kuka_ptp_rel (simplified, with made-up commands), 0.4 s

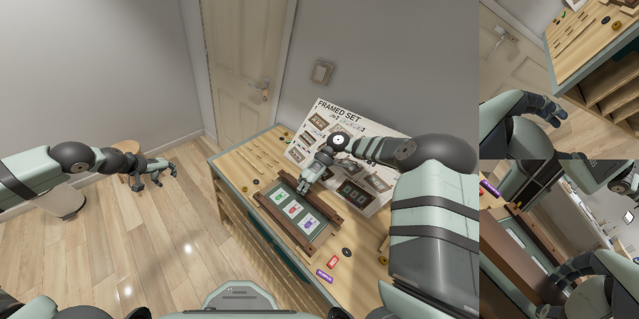R joints 117 24 -2 70 -67 -75 -86, 457 -241 938, -9 12 -99, -61 78 15, 25, tips 12 20 104, 20 57 105, 6 58 105, -9 35 47. L joints 138 66 41 116 43 -7 -74, 480 267 972, -1 0 -100, -82 57 0, 43, tips 12 -11 105, 20 -67 106, 5 -67 105, -9 -34 55. Torso joints 717. Base. Head 0 47. Camera 135 0 1449, 68 0 -73, 0 -100 0

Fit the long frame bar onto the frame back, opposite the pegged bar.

R: PTP_REL {A1 -2.24, A2 1.04, A3 2.83, A4 -3.87, A5 1.98, A6 -3.47, A7 0.83}
R: GRIP(9.9)
L: PTP_REL {A1 -0.03, A2 -0.07, A3 0.01, A4 -0.01, A5 -0.02, A6 0.01, A7 0.05}
L: GRIP(43.1)
